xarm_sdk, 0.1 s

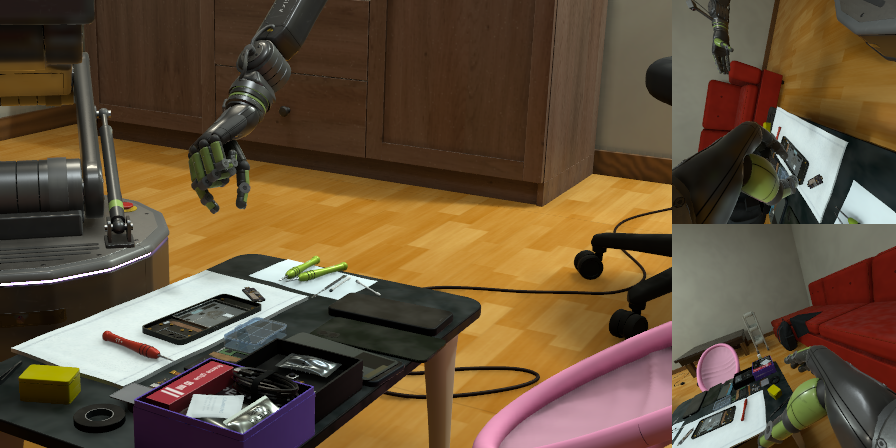R 579 -169 519, 6 86 -50, 97 6 22, 96, tips 15 -12 123, 21 106 124, 4 106 125, -13 107 122, -28 104 102. L 422 301 391, 49 14 -86, -30 95 -1, 15, tips 15 -26 124, 16 -68 126, 6 -44 74, -10 -40 66, -21 -39 60. Camera 1878 70 796, -93 25 -28, 25 97 2
right.set_servo_cartesian([579.4, -168.6, 519.1, 156.0, -56.8, 114.1])
right.set_gripper_position(850)
right.move_thumb(14.9, -12.0, 123.1)
right.move_index(21.1, 105.6, 124.2)
right.move_middle(3.9, 106.3, 125.3)
right.move_ring(-12.5, 106.7, 121.6)
right.move_little(-28.1, 104.3, 102.2)
left.set_servo_cartesian([421.6, 300.5, 391.4, -179.1, 30.7, -162.2])
left.set_gripper_position(133)
left.move_thumb(15.0, -25.7, 124.1)
left.move_index(15.6, -67.8, 125.6)
left.move_middle(6.2, -43.7, 74.0)
left.move_ring(-10.2, -39.9, 66.2)
left.move_little(-21.5, -39.3, 59.7)

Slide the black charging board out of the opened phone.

right.set_servo_cartesian([579.1, -168.4, 519.6, 156.0, -56.8, 114.1])
left.set_servo_cartesian([410.0, 299.6, 395.1, -180.3, 38.2, -161.6])
left.move_thumb(14.9, -25.5, 124.6)
left.move_index(15.1, -67.7, 125.6)
left.move_middle(6.3, -43.8, 73.9)
left.move_ring(-10.2, -39.8, 66.2)
left.move_little(-21.3, -39.6, 59.5)
